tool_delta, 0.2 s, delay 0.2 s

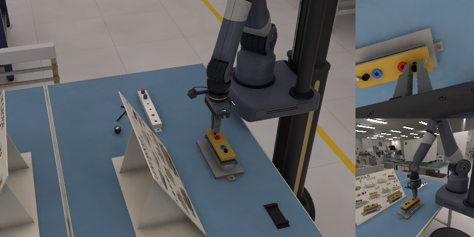R 139 1015 1372, -1 100 0, -31 0 95, 11. Base. Camera 1910, 1 58 81, 100 -1 0

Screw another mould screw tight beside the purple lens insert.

R500500510500500500489 B500500500
